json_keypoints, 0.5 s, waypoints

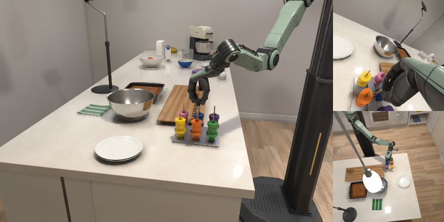R 545 450 191, 0 0 -100, 76 -65 0, 24, tips 18 34 149, 30 78 150, 7 76 149, -14 51 68. Base. Camera 496 1556 588, 16 -91 -38, -98 -17 0
{"arm": {"points": [544.7, 449.8, 311.0, 528.3, 464.3, 191.0, 561.7, 435.4, 191.0], "thumb": [18.3, 33.7, 148.5], "index": [30.5, 77.9, 149.8], "middle": [7.4, 76.1, 149.4], "ring": [-13.7, 51.4, 67.6]}, "base": [0.0, 0.0, 0.000]}

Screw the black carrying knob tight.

{"arm": {"points": [547.4, 451.1, 312.4, 528.2, 466.4, 192.4, 567.0, 436.0, 192.4], "thumb": [18.7, 30.7, 148.7], "index": [30.6, 80.7, 149.7], "middle": [7.3, 79.3, 149.5], "ring": [-13.7, 50.6, 68.1]}}
